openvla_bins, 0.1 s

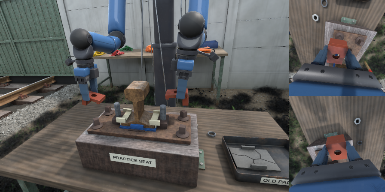R -229 -7 687, 2 91 41, 24 -40 88, 56. L 134 -16 589, -4 90 43, -25 41 -88, 56. Base. Camera 486, -7 -91 -40

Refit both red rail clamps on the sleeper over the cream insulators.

145 125 113 126 131 119 125 114 135 120 129 126 132 124 128 128 128
